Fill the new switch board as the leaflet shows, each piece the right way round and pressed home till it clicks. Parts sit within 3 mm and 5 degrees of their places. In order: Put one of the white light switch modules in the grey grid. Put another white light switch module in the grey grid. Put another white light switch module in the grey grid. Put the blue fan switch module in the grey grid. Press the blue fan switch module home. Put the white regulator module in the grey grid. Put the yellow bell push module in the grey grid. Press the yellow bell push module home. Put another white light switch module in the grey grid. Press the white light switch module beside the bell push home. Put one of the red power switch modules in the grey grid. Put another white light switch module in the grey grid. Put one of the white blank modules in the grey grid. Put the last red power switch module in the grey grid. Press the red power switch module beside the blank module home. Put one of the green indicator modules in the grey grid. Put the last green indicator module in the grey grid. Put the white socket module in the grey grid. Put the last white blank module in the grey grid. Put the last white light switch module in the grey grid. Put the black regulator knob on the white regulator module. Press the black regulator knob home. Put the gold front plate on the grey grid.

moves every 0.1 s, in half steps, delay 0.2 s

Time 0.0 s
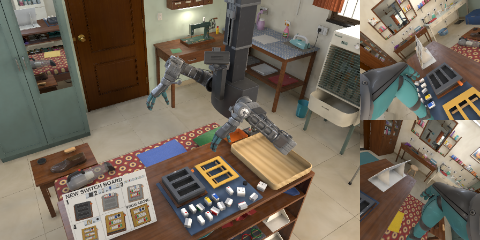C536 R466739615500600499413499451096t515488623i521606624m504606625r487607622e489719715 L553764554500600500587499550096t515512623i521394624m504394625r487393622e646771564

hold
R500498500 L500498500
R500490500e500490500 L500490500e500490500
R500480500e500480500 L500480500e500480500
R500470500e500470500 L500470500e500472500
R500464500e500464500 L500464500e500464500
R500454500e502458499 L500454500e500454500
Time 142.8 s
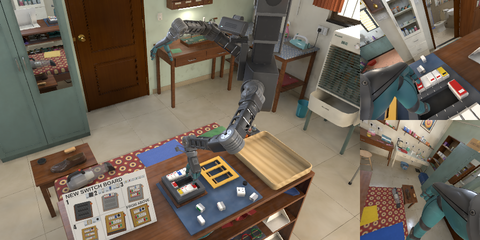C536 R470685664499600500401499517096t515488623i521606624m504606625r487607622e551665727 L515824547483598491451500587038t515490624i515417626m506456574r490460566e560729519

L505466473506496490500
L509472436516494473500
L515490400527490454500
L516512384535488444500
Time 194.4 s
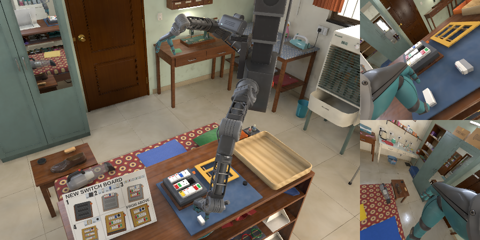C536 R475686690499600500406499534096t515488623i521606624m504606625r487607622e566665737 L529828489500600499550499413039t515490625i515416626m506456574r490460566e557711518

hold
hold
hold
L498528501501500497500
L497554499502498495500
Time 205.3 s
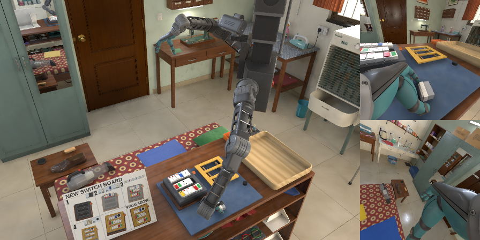C536 R475685690499600500406499534096t515488623i521606624m504606625r487607622e566665737 L555842512560578518531498405040t515491625i515416625m506456574r490460566e569739520

L498500501t500495500i500506500
Lt500489500i500512500
L498500501t500489500i500512500
Lt500490500i500512500
Lt500500499i500503499
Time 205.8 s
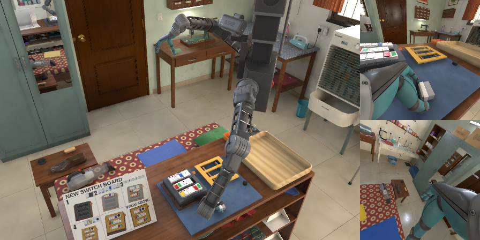C536 R475685690499600500406499534096t515488623i521606624m504606625r487607622e566665737 L554842512560578518531498405029t515484625i515424625m506456574r490460566e569739520

Lt500492498i501510498m500500498r500500498
Lt501484497i502517496m500500497r500500497
L500496500t502480496i503518496m500500497
L498472501500500504500t502478496i503520495m500500497r500500497
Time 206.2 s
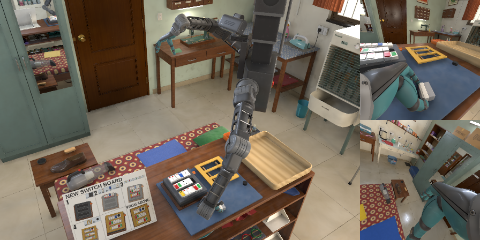C536 R475685690499600500406499534096t515488623i521606624m504606625r487607622e566665737 L554842512560578518531498405026t515483624i515427625m506456573r490459565e568739520

L493446503498500510500m500500497r500500497
L486442513493498519500m500500497
L482456526492496526500m500500497r500500497
Re500500500 L482466533491496528500e407398528
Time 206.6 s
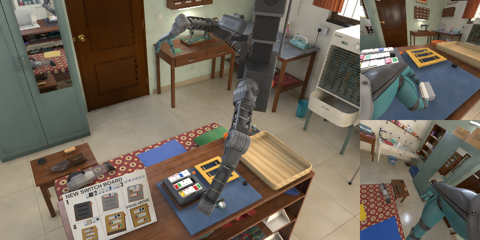C536 R475686689499600500406499534096t515488623i521606624m504606625r487607622e566665737 L553834513554583516532498405025t515482624i516428625m506456569r490459560e563722517

L482466528491496528500m500500497r500499497
L481462529488494536500
L472458544482492551500m500500497
L461456558475490565500m500499498r500499499
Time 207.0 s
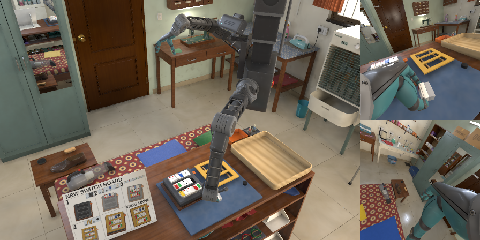C536 R475686690499600500406499534096t515488623i521606624m504606625r487607622e566665738 L549828519537592512534499406025t515482624i516428625m506456566r490459557e549706522

L462462560473490568500
L466472560473490564500
L465482561474490561500e548474484
L462488560473492559500e540502481
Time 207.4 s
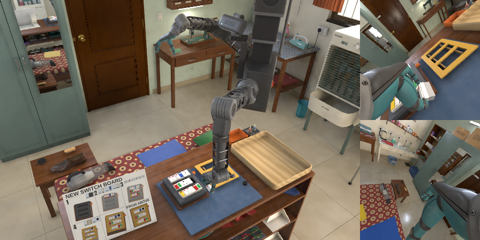C536 R475686690499600500406499534096t515488623i521606624m504606625r487607622e566665738 L538819531486599493543499410025t515482624i516428625m506455563r490458556e551684525

L458494562472492558500
L452500567468492559500
L450506568469492557500
L457514558475494545500
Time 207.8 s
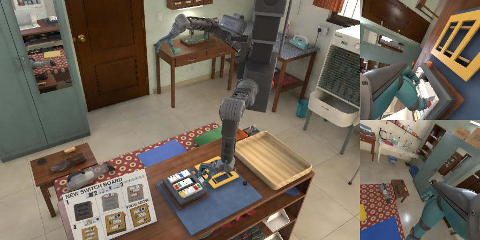C536 R475686689499600500406499534096t515488623i521606624m504606625r487607622e566665737 L528817544448581472549500413025t515482624i516428625m506455563r490458556e558689520

L467516542481494531500
L481510520490496516500
hold
L499500498498502501500
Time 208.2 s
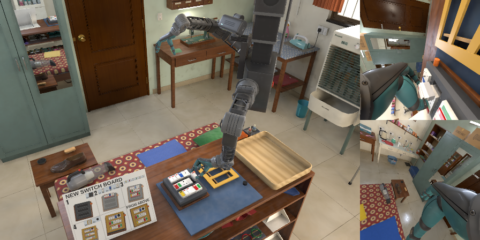C536 R475685690499600500406499534096t515488623i521606624m504606625r487607622e566665737 L520819553433562459552500415025t515482624i516428625m506455563r490458556e559703518

hold
hold
hold
hold
L496502502498498496500
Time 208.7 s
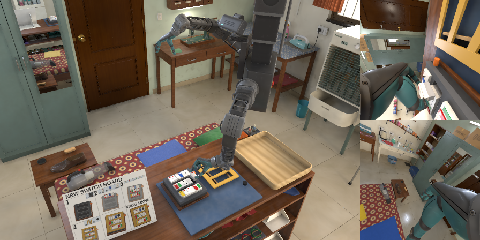C536 R475685690499600500406499534096t515488623i521606624m504606625r487607622e566665737 L520819553432561459552500414025t515482624i516428625m506455563r490458556e559704517

L495504504497498493500t503479496m500500499r499499500
L494510505493498490500
L497518504491500491500
L496520502493500494500
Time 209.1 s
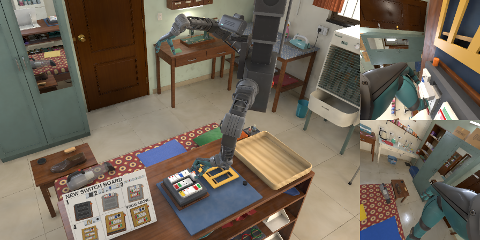C536 R475685690499600500406499534096t515488623i521606624m504606625r487607622e566665737 L520820553435563457552496415025t516482624i516428625m506455563r490457556e559704518

L496520500494500496500
L495514503
L496510506500500500500
L499508503506500504500
